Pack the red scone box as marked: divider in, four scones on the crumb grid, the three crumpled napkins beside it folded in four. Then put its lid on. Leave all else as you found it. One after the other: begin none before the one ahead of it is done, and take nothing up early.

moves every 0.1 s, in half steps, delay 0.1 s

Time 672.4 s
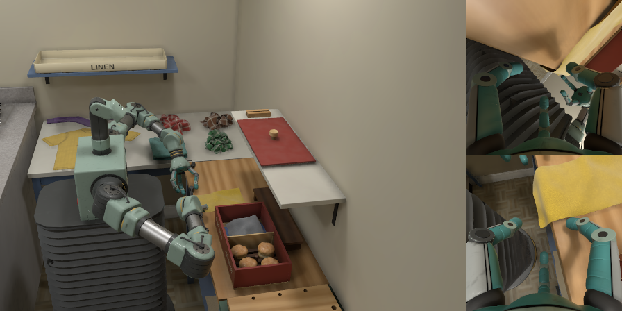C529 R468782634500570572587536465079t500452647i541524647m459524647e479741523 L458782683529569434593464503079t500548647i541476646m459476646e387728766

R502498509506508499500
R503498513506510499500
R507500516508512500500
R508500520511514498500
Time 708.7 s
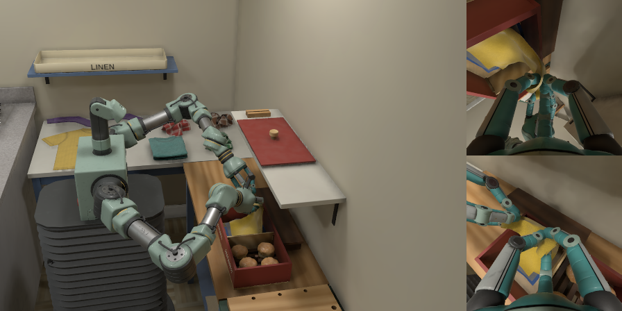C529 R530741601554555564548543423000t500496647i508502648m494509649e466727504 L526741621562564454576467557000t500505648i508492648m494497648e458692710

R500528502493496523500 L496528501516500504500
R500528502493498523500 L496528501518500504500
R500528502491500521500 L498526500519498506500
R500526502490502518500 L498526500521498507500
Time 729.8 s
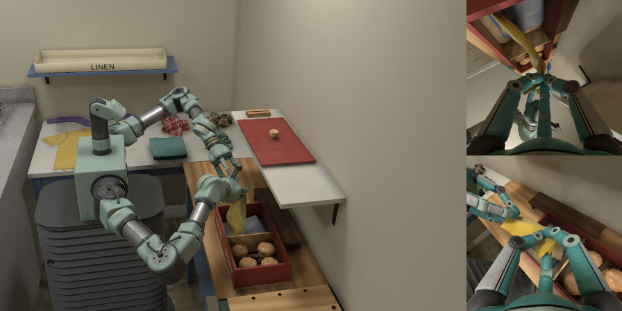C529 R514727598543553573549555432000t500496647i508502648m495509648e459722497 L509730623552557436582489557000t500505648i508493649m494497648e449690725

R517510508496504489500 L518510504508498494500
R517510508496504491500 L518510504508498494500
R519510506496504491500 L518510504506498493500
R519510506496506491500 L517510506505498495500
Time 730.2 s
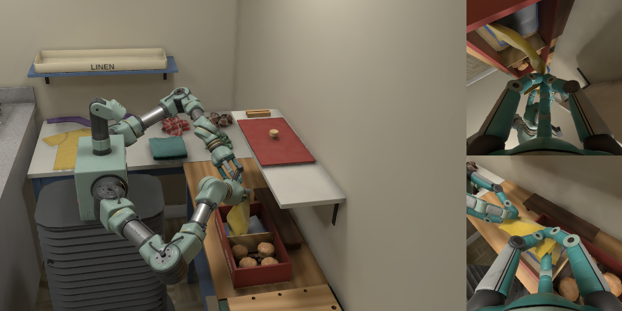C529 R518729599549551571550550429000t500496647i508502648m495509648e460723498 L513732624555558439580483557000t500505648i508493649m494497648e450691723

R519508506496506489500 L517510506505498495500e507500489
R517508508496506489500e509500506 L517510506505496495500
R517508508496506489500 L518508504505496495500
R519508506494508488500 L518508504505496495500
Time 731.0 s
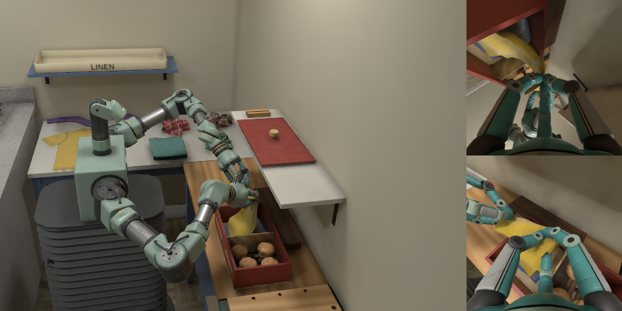C529 R526733600560548564550540423000t500496647i508501648m495509648e463724501 L520736625560558445577476559000t500505648i508493649m494497648e452691720

R511502505496504491500 L512502503505498497500
R507502504497504493500 L508502502
R503500503
hold
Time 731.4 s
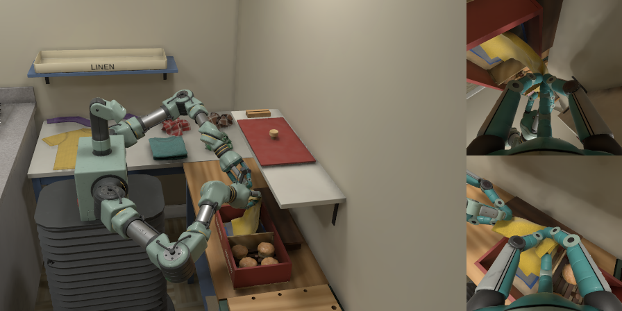C529 R528734601564546562550536421000t500496647i508501648m495509648e465725502 L523737625561559447576473559000t500505648i508493649m494497648e453691718

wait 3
R500500502500500502500 L498500502
R502504500499498504500 L500504502502500500500
R504510501501498506500 L502510502504500501500
R504514501500496510500 L502516502506500501500
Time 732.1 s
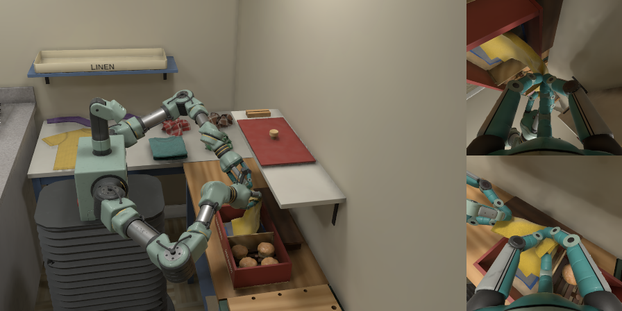C529 R529735601563547562550537421000t500496647i508501648m495509648e465725502 L523738626561559447576473559000t500505648i508493649m494497648e454692718

R506518501499496512500 L503520503508500502500
R506520501498494516500 L503522503508500500500
R505522503498496516500 L505522503510500500500e510496482
R504524501498496518500 L504522501510500502500
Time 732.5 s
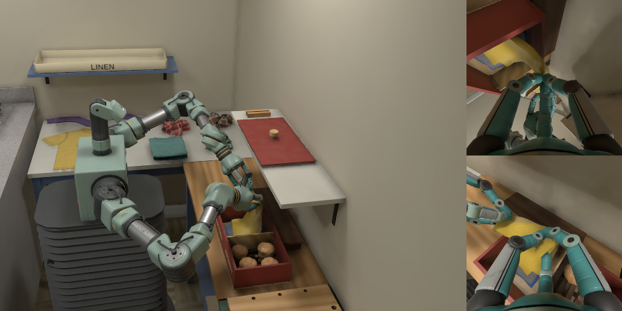C529 R530739601557552563549540423000t500496647i508501648m495509648e466726503 L524741626561562450577471557000t500505648i508493649m494497648e455692716

R504524501498496518500 L504522501512500503500
R502524500496496518500 L504522499512500503500
R504524501494496517500 L504522499514500503500
R502522502494498519500 L505522497516500504500
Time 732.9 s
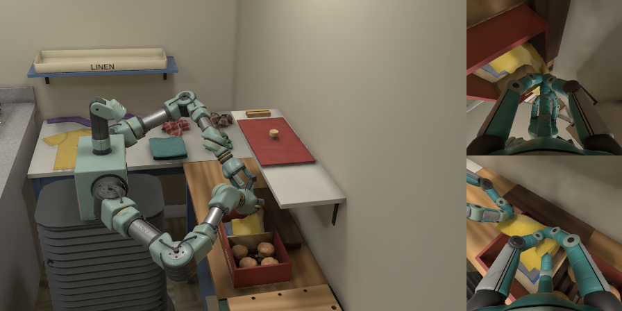C529 R531743601550558564546544423000t500496647i508501648m495509648e467726504 L525746626560565454577469555000t500505648i508493649m494497648e456691713

R502522502494498519500 L505522497516498504500
R500522502492500519500 L503522495518498504500
R500522502490500518500 L501520494519498506500
R498520502490500516500 L500518492521498507500
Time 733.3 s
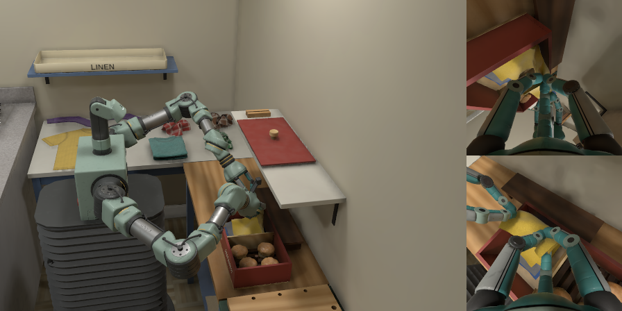C529 R531748601543565562542546422000t500496647i508501648m495509648e469725507 L526750625559570460577465553000t500505648i508493649m494497648e458690708

R498518502489502514500 L500516492521498507500
R496516499488502509500 L500514492521498509500
R496514501486504509500 L497512493521498509500e508484448
R495514503486504507500 L497510493521498509500e506484446
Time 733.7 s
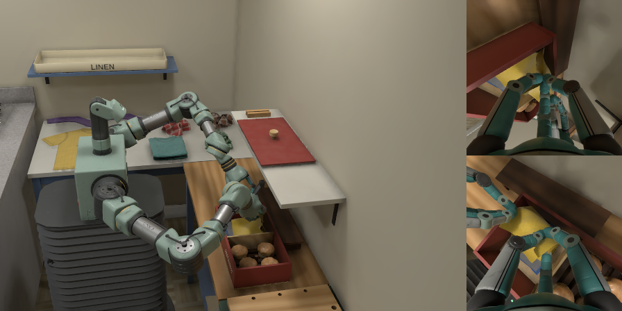C529 R531752601537574557537544419000t500496647i508501648m495509648e472723510 L527754624555578471579462549000t500505648i508493649m494497648e460686698

R493514503486504509500 L495512493521500509500e506486446
R492516500486504509500 L495514493520500511500
R490514500488504509500 L494514490520500511500
R485516501488504509500 L492516490520500511500
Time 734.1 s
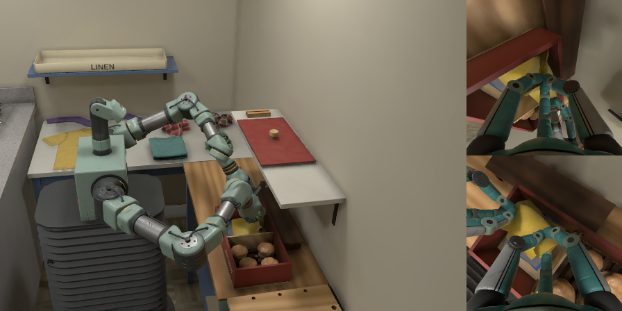C529 R530755601534579551534540415000t500496647i508501648m495509648e474722512 L526756623551583480581461545000t500505648i508493649m494497648e460684691

R484516500487504511500 L488516489521500509500
R482518500487502511500 L486516489521500509500
R484518500487502511500 L486518491519498508500
R486520499487502511500 L485520493518498510500
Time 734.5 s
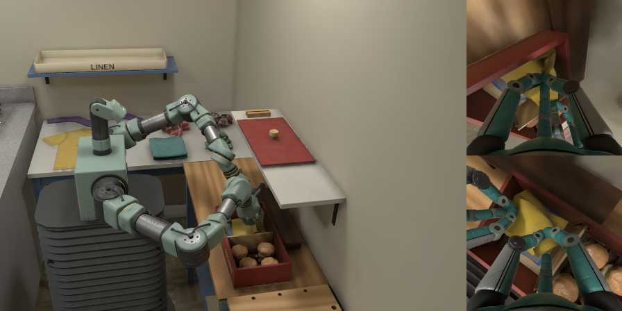C529 R528759600529585543529535411000t500496647i508501648m495509648e476720515 L525760621546589492583461539000t500505648i508493649m494498648e461683680

R488522499487504511500 L485522493516496510500
R490522500487502511500 L485520493514496509500
R489522502489502512500 L485522493513496507500
R488520499491502512500 L485520494509498506500
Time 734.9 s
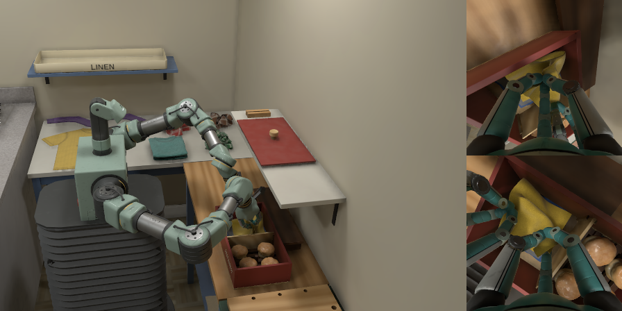C529 R526763600524590536525530408000t500496647i508501648m495509648e478720518 L523764619541591501585462537000t500505648i508493649m493498648e462684673

R486520499493504511500 L484520496507498506500
R486520499494502509500 L482518496505500505500
R486520499494502507500 L482516496
R486516499 L482512496503500503500
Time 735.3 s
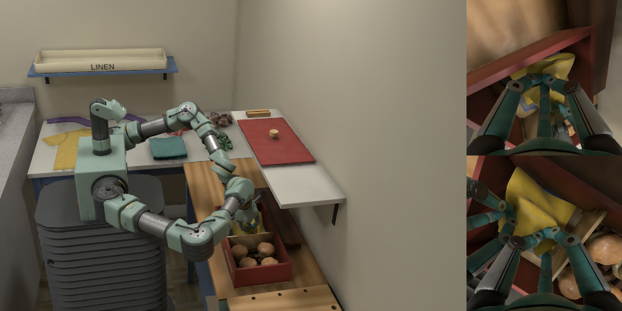C529 R524768599518593532522528407000t500496647i508501648m495509648e479720519 L520768619537593506586463536000t500505648i508493649m493498648e463685670

R486510499 L486508499
R488506499 L490504500
L494500501
R496500501 L496498501
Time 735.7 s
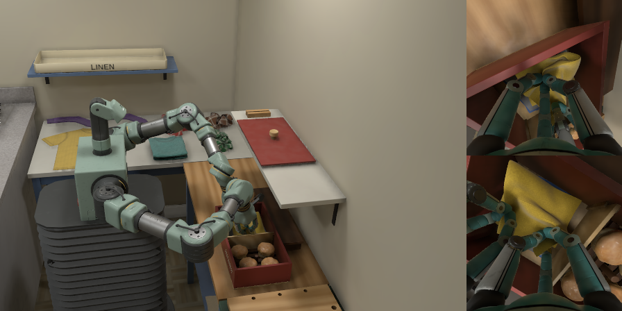C529 R522770599517593531521527406000t500496647i508501648m495509648e479721519 L518770618536593507586464536000t500505648i508493649m493498648e463686669

hold
hold
R498502502t500520486i472487478m525480478
R496504501t500509493i484494488m513487488
Rt500495498i499503496m498495496
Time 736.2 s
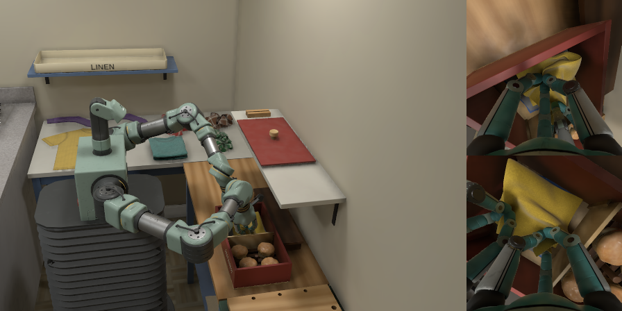C529 R522771599517593531521527406000t500495647i508501648m495509648e479721519 L518770618536593507586464536000t500505648i508493649m493498648e463686669

Rt500490500i504506499m492499499
R498498502t500490500i504507499m492499499
Rt500492501i504507501m492500500
R498494502t500498500i502502500m497501500
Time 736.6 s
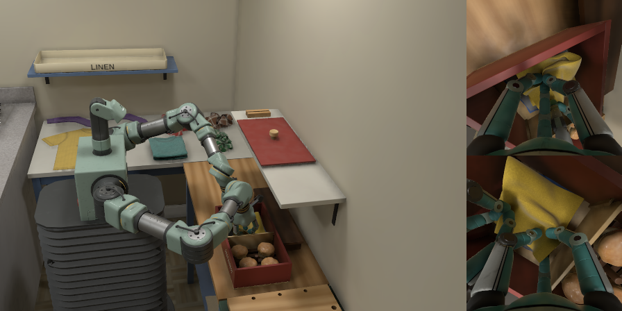C529 R522771599517593531521527406013t500485646i512507646m487507646e478722519 L518770618536593507586464536000t500505648i508493649m493498648e463686669

R498490500
R498484498i500499500m501500500
R497482493
R498480491500498502500
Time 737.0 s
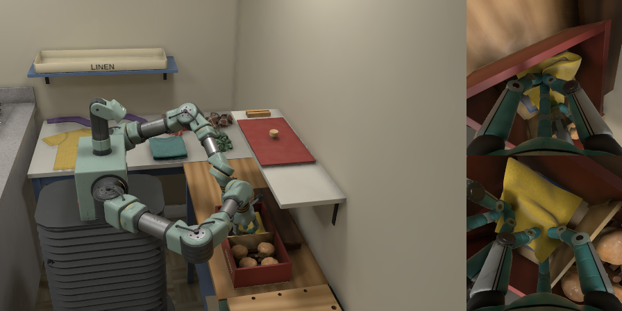C529 R522770598517593531521527406014t500485646i513507646m487507646e478721518 L518770618536593507586464536000t500505648i508493649m493498648e463686669

R499478487
R499478485502500502500
R499478485504500501500
R499478485506500501500
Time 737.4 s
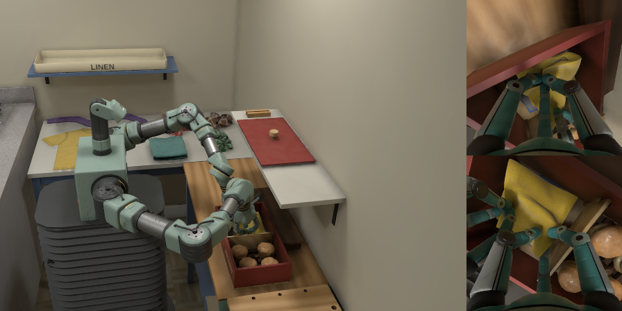C529 R522767596516594532522528406013t500485646i513507646m487507646e478719517 L518770618536593507586464536000t500505648i508493649m493498648e463686669

R499478485505498503500
R501478486505498503500
R501478486505498503500
R499478485507500504500
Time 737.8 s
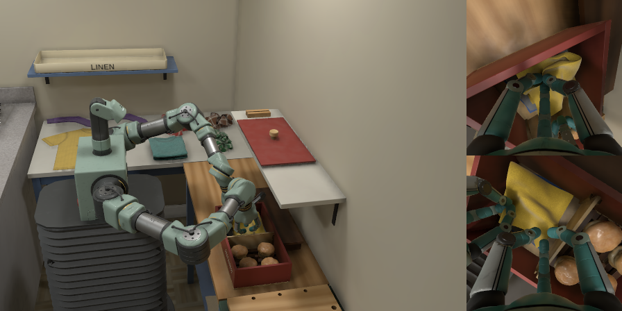C529 R522763593514593535522532408013t500485646i513507646m487507646e476719515 L518770618536593507586464536000t500505648i508493649m493498648e463686669

R499478485507500504500
R500478484506500501500
R498480483504500501500
R498480483504500501500
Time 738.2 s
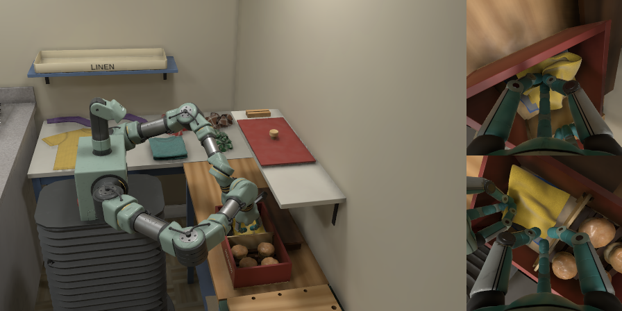C529 R523760590513591539522536409013t500485646i513507646m487507646e473718512 L518770618536593507586464536000t500505648i508493649m493498648e463686669

R495480485
R495480485
R496480483502500498500
R494480482504500499500
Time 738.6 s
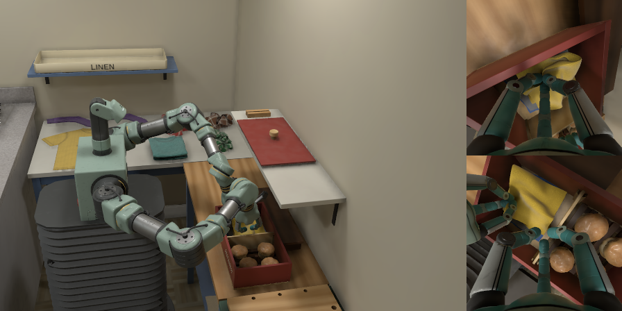C529 R522757587512591540521537410013t500485646i513507646m487507646e472717510 L518770618536593507586464536000t500505648i508493649m493498648e463686669

R493480484504500499500
R491480484504502499500
R493480484
R491482484502502498500
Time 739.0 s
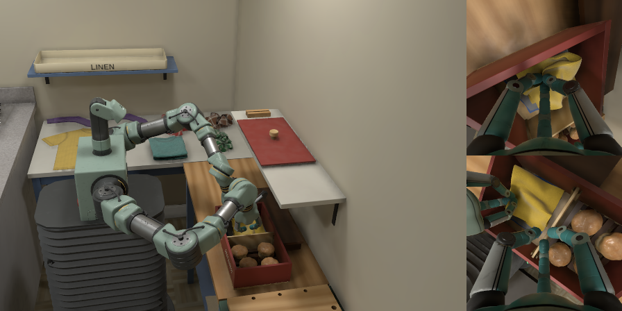C529 R521754584513589543521540411013t500485646i513507646m487507646e469717507 L518770618536593507586464536000t500505648i508493649m493498648e463686669

R491482484503502497500
R492484482
R492484480503502497500
R492484482504500499500
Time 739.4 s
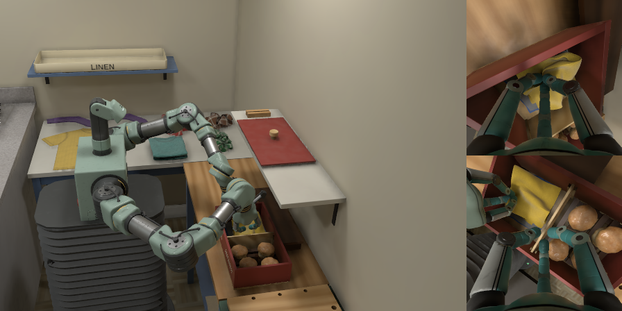C529 R520752581515589544521541411013t500485646i513507646m487507646e466717504 L518770618536593507586464536000t500505648i508493649m493498648e463686669

R492484482504500499500
R492484482502502498500
R490486479502502498500
R490486479502502498500
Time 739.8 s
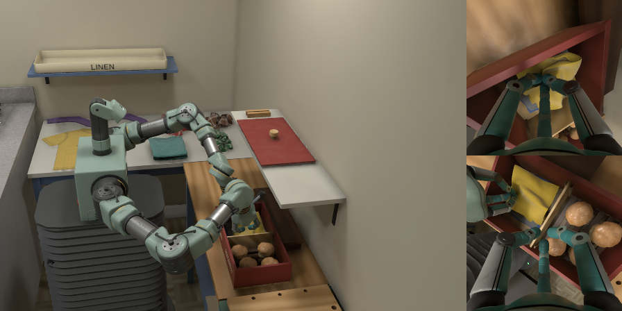C529 R520750578516588546521542412013t500485646i513507646m487507646e464717502 L518770618536593507586464536000t500505648i508493649m493498648e463686669

R490488479502500498500
R490488479503500497500
R490488479
R492490482502502498500
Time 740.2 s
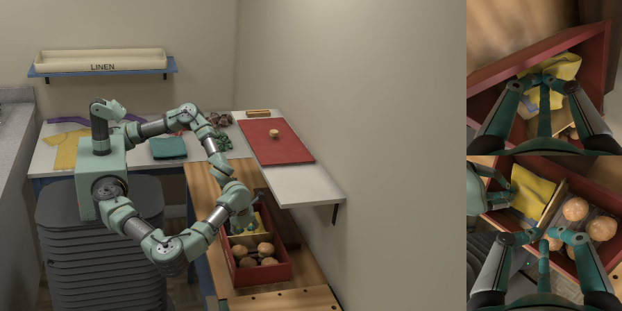C529 R518748574517587547521543412013t500485646i513507646m487507646e461717499 L518770618536593507586464536000t500505648i508493649m493498648e463686669

R491492484502502498500
R493494486
R494494490
hold
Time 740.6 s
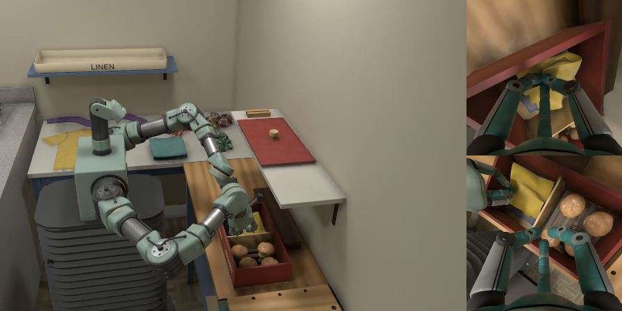C529 R517747571519586548520544413013t500485646i513507646m487507646e458717497 L518770618536593507586464536000t500505648i508493649m493498648e463686669

hold
hold
L495498503502498500500
L495498503504496501500
L493498505506494501500
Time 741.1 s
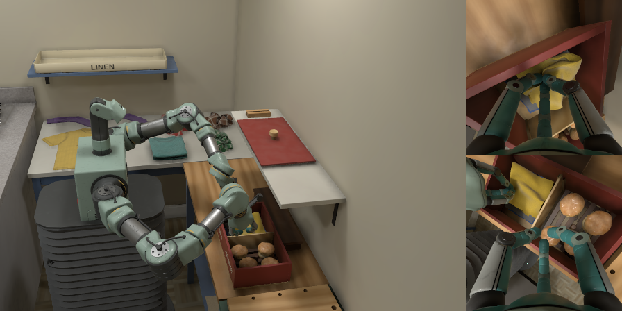C529 R517747571518586548520544413013t500485646i513507646m487507646e457717496 L518770618536593508586463536000t500505648i508493649m493498648e463686668

L492498506509492504500
L490498506511490505500
L490498506511488505500e502512472
L490498506512488503500e503514476
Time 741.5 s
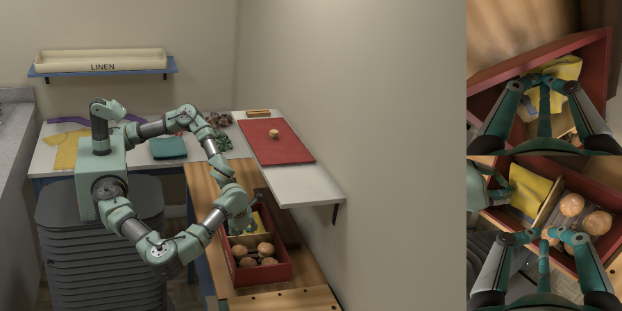C529 R517747571518586548520544413013t500485646i513507646m487507646e457717496 L517770619534593514585463538000t500505648i508493649m493498648e462685666

L490500508512490503500e505518479
L490500506512490503500e503518476
L490500506511490505500e503518476
L490498506510492502500e504516481
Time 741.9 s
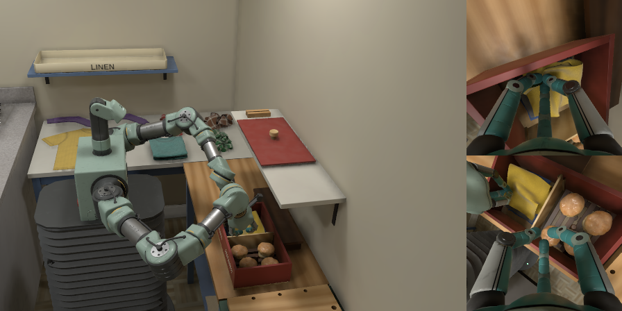C529 R517747571518586548520544413013t500485646i513507646m487507646e457717496 L516771620530592524583462542000t500505648i508493649m493498648e463688661

L493498505508494502500e506516485
L495500505506496501500
L497498503
hold
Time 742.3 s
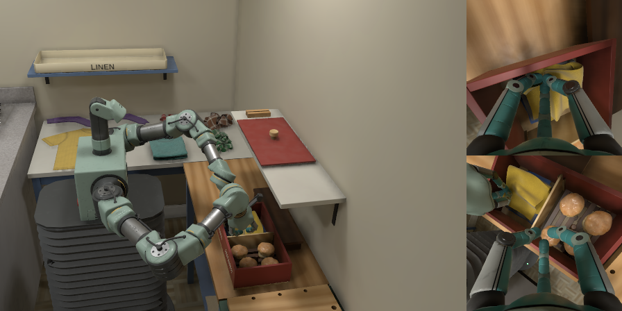C529 R517747571518586548520544413013t500485646i513507646m487507646e457717496 L515771621528592528582461543000t500505648i508493649m493498648e463689660

hold
L500498502
L502500502500502500500e505516503
L503502503500504500500e509522504
L505502503e509524506
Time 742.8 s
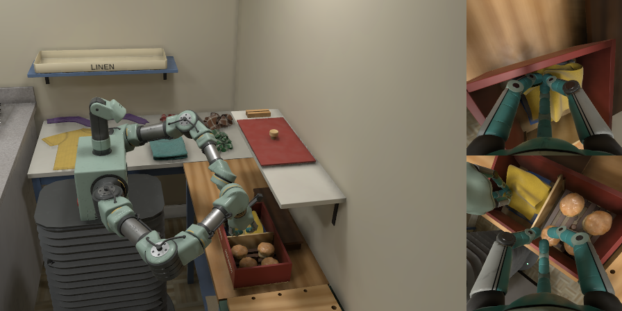C529 R517747570518586548520544413013t500485646i513507646m487507646e457717496 L515771621528592529582461542000t500505648i508493649m493498648e464690660

L508502502502504500500e504518499
L508502502502506502500e505518495
L508500502
L505500503
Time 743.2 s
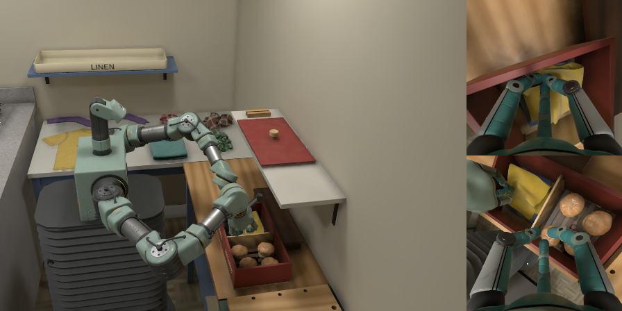C529 R517747571518586548520544413013t500485646i513507646m487507646e457717496 L517772621528592528584462539000t500505648i508493649m493498648e464693660

L502498502500502500500
L500498502
hold
hold
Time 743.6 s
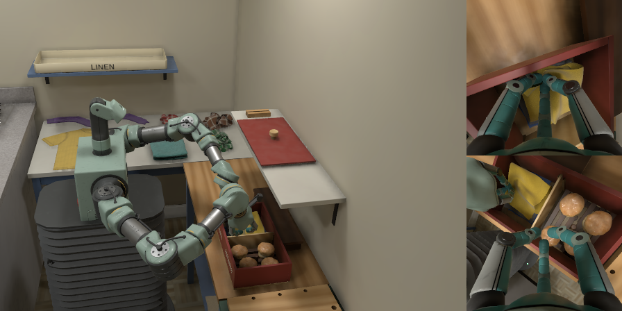C529 R517747571518586548520544413013t500485646i513507646m487507646e457717496 L518772621528592528584462538000t500505648i508493649m493498648e465693660

L498496500t500482489i477516483m522511484
L498494498t500493494i488510490m511505491
Lt500505498i500503496m499498497
Lt500509499i505500498m494495499
Lt500509500i506499499m494494500
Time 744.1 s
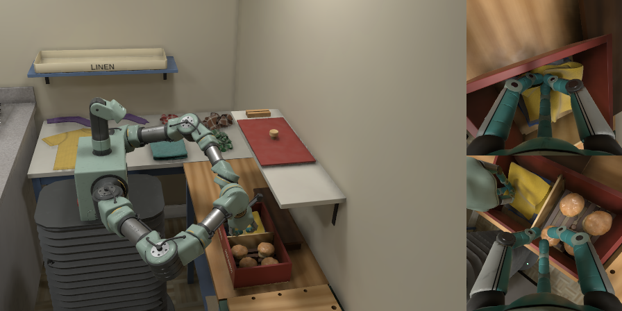C529 R517747571518586548520544413013t500485646i513507646m487507646e457717496 L518772621528592528584462538001t500508646i508494647m492498646e464693660

L496496501m495495500
L496492501t500502500i502499500m498498500
L496486501
L496480501498500500500
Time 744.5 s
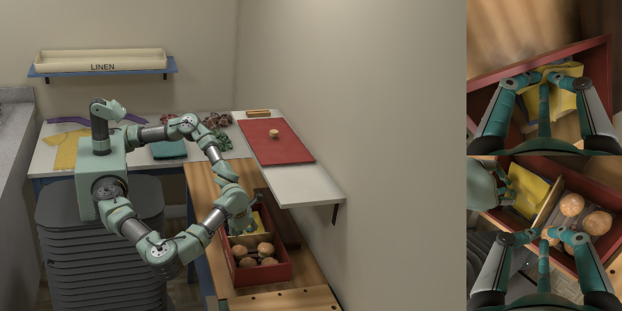C529 R517747571518586548520544413013t500485646i513507646m487507646e457717496 L518771621528592528584462538014t500515647i513493647m487492646e464693660

L494474501494502499500
L493468503492502498500
L491464504490504498500
L490464506490506498500
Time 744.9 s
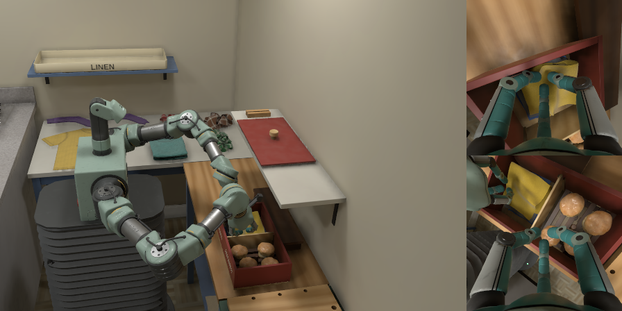C529 R517747571518586548520544413013t500485646i513507646m487507646e457717496 L517766621529592525584463539014t500515647i513493647m487492646e464689663

L490462508488506497500
L488464508486506497500
L488464509484504498500
L485466511484506498500
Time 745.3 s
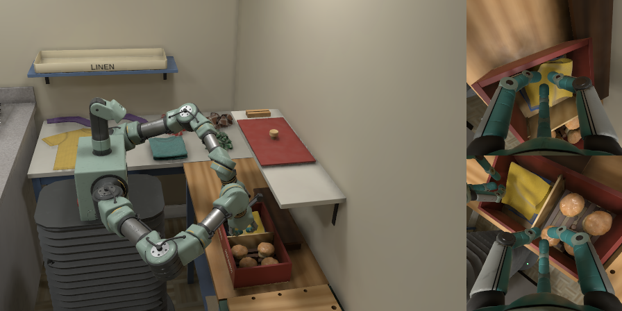C529 R517747571518586548520544413013t500485646i513507646m487507646e457717496 L516761621531593518585464538014t500515647i513493647m487492646e463686668

L485466513484506496500
L482468514486506497500
L480470516486506497500
L478472517486506497500
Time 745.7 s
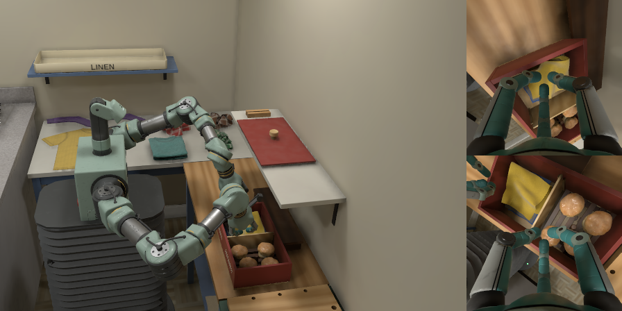C529 R517747571518586548520544413013t500485646i513507646m487507646e457717496 L513755623533594507586466538014t500515647i513493647m487492646e461682680

L477474519486506497500
L477474521486504497500
L477474521488504497500
L475476521488506497500
